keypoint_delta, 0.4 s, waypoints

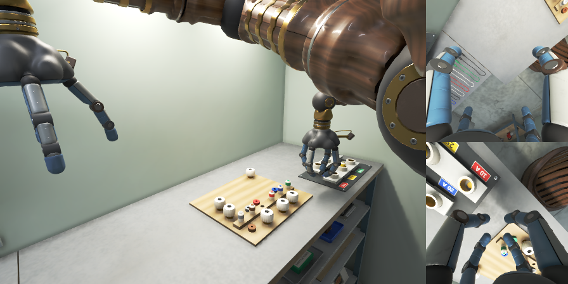R 411 406 840, 1 100 0, -80 1 -60, 51, tips 0 -35 179, 35 0 179, 0 35 179, -35 0 179. L -302 110 377, 0 100 0, 76 0 65, 195, tips 0 110 179, 110 0 179, 0 -110 179, -110 0 179. Base. Camera 501, -2 30 95, 100 5 0

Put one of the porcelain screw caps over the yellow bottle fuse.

R396500427478501522520499475t500500500i500500500m500500500r500500500 L499500500501500500501501500 B500500500
